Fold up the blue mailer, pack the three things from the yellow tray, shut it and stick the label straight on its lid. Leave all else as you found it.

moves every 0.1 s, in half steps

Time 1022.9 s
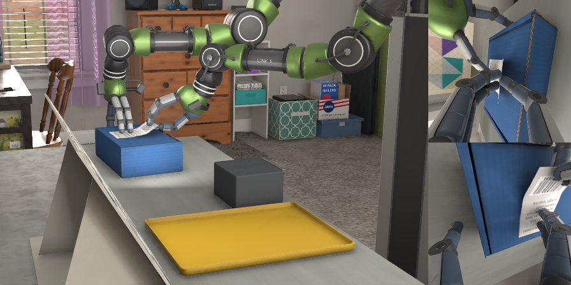C513 R436594675511594467542466416126t500426645i512573646m488573646e521527701 L461586666412547491545587521000t500508645i512495645m488494646e581535634

R504528500 Lt500498499i500501499m500501499
Lt500501500i500499500m500499500
Ri500495503 Lt500502500i500498500m500497500
Ri500493503m500495502 Lt500503500i500497500m500496500
R505510496i500491504m500494503 Lt500504499i500495500m500495500
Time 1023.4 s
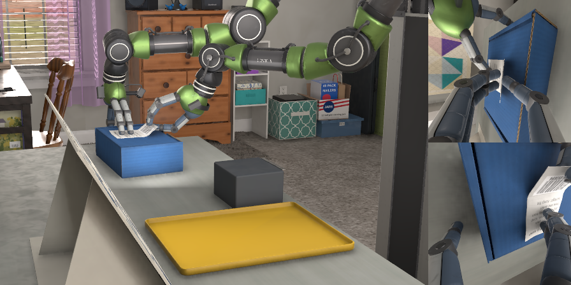C513 R436596675511593465541464417126t500426645i512579644m488578644e520526701 L460586666413548491545587521003t500512645i512493646m488492646e581534634

Ri500490504m500492503 Lt500506499i500493500m500492500
Ri500489504m500492504 Lt500506500i500493501
Ri500488505m500491504 Lt500506500
Ri500487505m500490504 Lt500505501
Ri500487505m500490504 L504502500501500498500
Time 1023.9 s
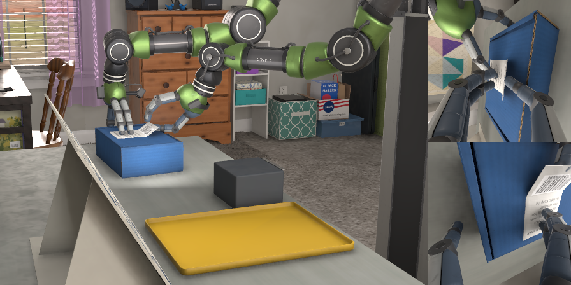C513 R436596675511593464542463417126t500426645i512577645m488576645e520526701 L460585666412547491545587521015t500517645i512485646m488485646e581534634

Ri500486505m500489504 L506502502503500492500t500505501i500499500
Ri500486505 L506502502506500487500
Ri500485505m500489504 L508500503508500484500
Ri500484505m500488504 L510500504510500480500
L511500502510500480500
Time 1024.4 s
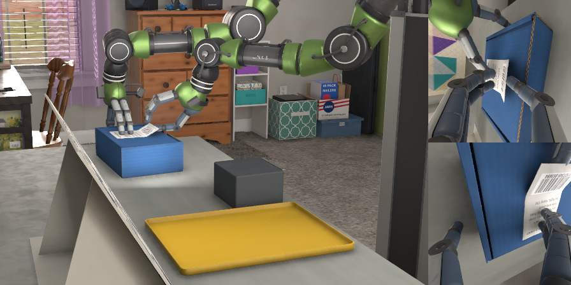C513 R436596675512593464542463417126t500426645i512576645m488575646e520526701 L461585666417555493552582525018t500520646i512485646m488485646e578533634

Ri500483506m500488505 L512500503509500478500t500502500
Rm500488505 L514500504508502479500
Ri500483506m500487505 L513498506509502478500t500501500
Ri500482506 L514496504510500480500t500499500
Rm500486504 L508496503510500480500
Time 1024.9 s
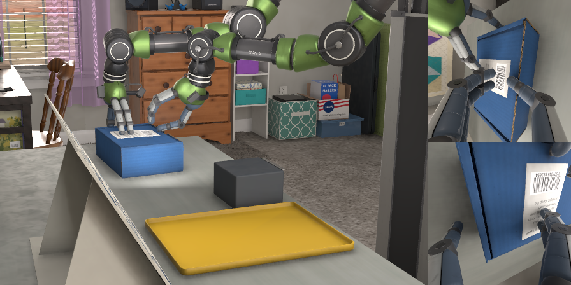C513 R436596675511593464542463417126t500426645i512575646m488574647e520526701 L463585667426567497563572530019t500520646i512485646m488485646e575531634

Ri500482505 L508498503507500485500t500496500
Ri500481505 L511498505505500489500
L517500506
Rm500487504 L521498508501500498500
L526498512
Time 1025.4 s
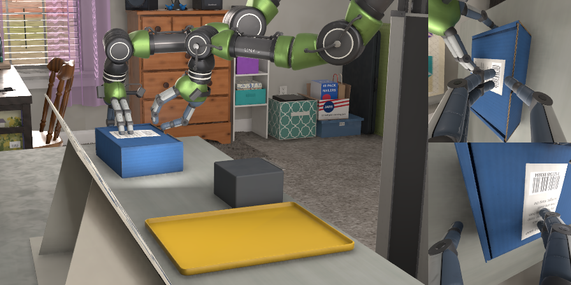C513 R436596675512592464542462417126t500426645i512574646m488573646e520526701 L466585669430571499567567531015t500517646i512485646m488485646e574530634

Ri500481505m500487504 L528496513
L522496509
Ri500481506
Rm500487504
Ri500480506
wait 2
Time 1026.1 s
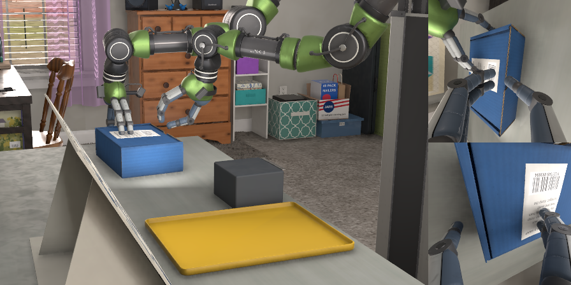C513 R436596675512592464542462417126t500426645i512574646m488573646e520526701 L469585670429571499567567531015t500517646i512485646m488485646e577532634

hold
Ri500479506
L498500499
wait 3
Ri500478506 L500500500
Rm500486504
hold
R502506501 L516482486t500508500i500492500m500492500
R500494500 L541448462t500517500i500483500m500483500
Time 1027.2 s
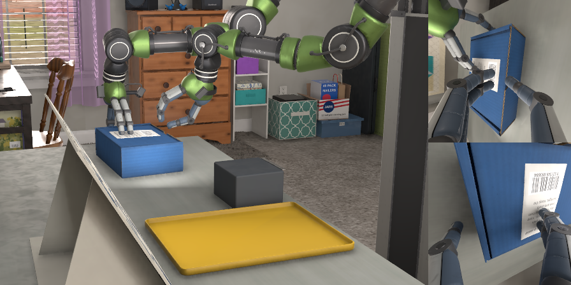C513 R436596675512592464542462417126t500426645i512573647m488572647e520525701 L470584669429571499567567531021t500520646i512482647m488482646e577532634

R500482500i500478505m500487504 L557428427496494502500i500483500m500483500
R500470500i500479505 L560424394488482504500
R515468507507500500500m500492502 L551438369480470506500
R537470516i500490502m500497501 L542450354477462507500
R557480526505500496500i500499500m500508498 L535458347474460507500
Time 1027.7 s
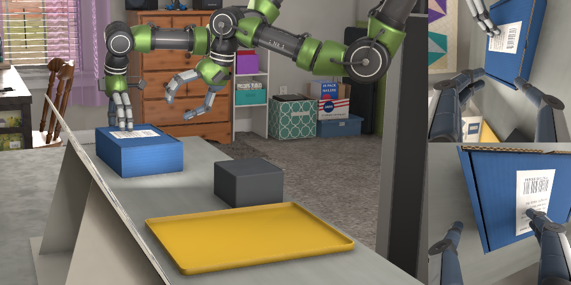C513 R438591676512594467541465416114t500426645i512554652m488561650e522527701 L479571647429568482560572534050t500534646i512467647m488467647e589539627

R568494531505500496500i500514497m500511497 L532462343474460507500
R559508526i500518496m500510497 L531464342473460509500
R540524516502500497500i500516496m500506498 L531464342473458509500
R519534507i500509497 L525472369477466507500
R506540502 L517480414485476505500
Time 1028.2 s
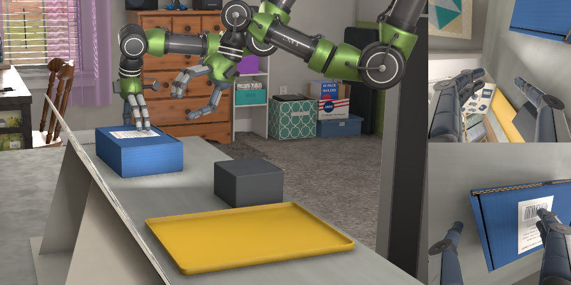C513 R447593680514594469541466415126t500426645i512571648m488572647e530533704 L485564619433560456548580535050t500534646i512467647m488467647e595542622

R503536499 L509492459492488502500
R501526498
R503508499
R504486498m500495502
R500448504501500506500i500495502
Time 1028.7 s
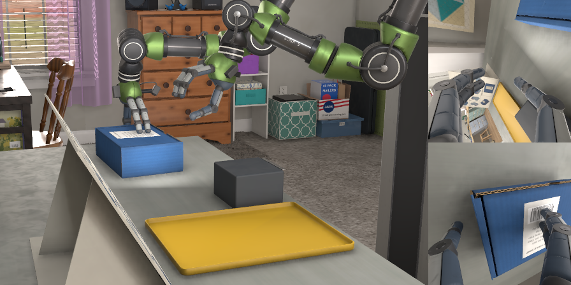C513 R447596680515593467540464416126t500426645i512575646m488576646e529533704 L486564614435557450546582535050t500534646i512467647m488467647e595542621

R491404518497500512500i500495502m500494502
R477374544489498517500i500498501m500497501
R461370570484498521500m500499500
R444380592482498522500i500501500m500501500
R431394606482498522500
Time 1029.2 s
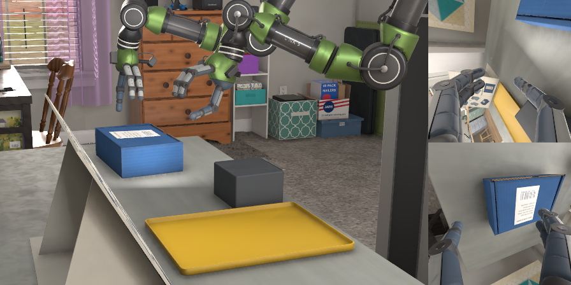C513 R439573691504591460545462419126t500426645i512573647m488572647e530534709 L486563614435557450546582535050t500534646i512467647m488467647e595542621

R424404613482498522500
R422408616482500522500
R435424599484500518500
R462450564490500512500
R484476530
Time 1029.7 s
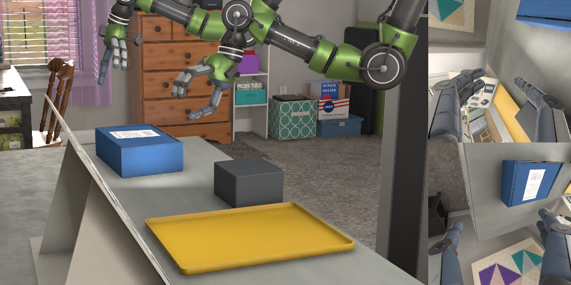C513 R426559710494586450550459424126t500426645i512573647m488573647e522529719 L486563614435557450546582535050t500534646i512467647m488467647e595542621

R497490508
hold
hold
hold
hold
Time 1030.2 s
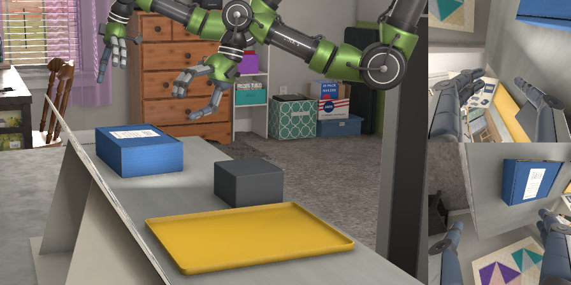C513 R426558710493586450551460424126t500426645i512573647m488573647e521528720 L486564614435558450546582535050t500534646i512467647m488467647e595542621

hold
hold
R504498498 L504498498
hold
hold
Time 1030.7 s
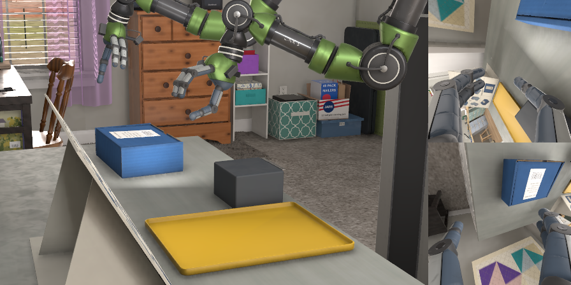C513 R426558710493586450551460424126t500426645i512573647m488573647e522528720 L486563614435557450546582535050t500534646i512467647m488467647e595542621

L503498499
hold
hold
hold
hold
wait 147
done
